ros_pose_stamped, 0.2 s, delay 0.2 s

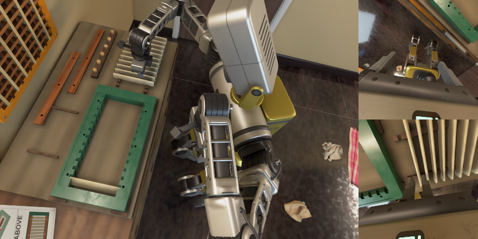R 332 -306 111, -3 -6 -100, -39 -92 6, 18. L 217 103 285, 0 0 -100, 0 -100 0, 110. Base. Camera 403 340 950, -20 -42 -89, -97 20 12
right_pose: {position: {x: 0.3318, y: -0.3060, z: 0.1109}, orientation: {x: 0.980, y: -0.197, z: -0.008, w: 0.031}}
right_gripper: {position: 0.0178}
left_pose: {position: {x: 0.2165, y: 0.1028, z: 0.2854}, orientation: {x: 1.000, y: 0.001, z: 0.000, w: 0.000}}
left_gripper: {position: 0.1100}
base: {forward: 0.0000, left: 0.0000, turn_left: 0.000}

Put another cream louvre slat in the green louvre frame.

right_pose: {position: {x: 0.3315, y: -0.3078, z: 0.0833}, orientation: {x: 0.980, y: -0.198, z: -0.008, w: 0.031}}
